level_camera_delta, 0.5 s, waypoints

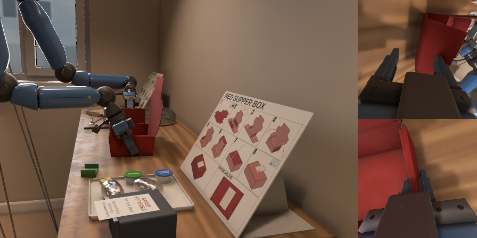R -156 335 1077, 45 89 8, 17 0 -99, 14. L -222 275 1405, 13 68 -72, 12 -73 -67, 73. Base. Camera 359, 1 19 98, 100 -4 0

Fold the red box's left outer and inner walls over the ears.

R501505500500501499498 L516494414497500500501 B500500500
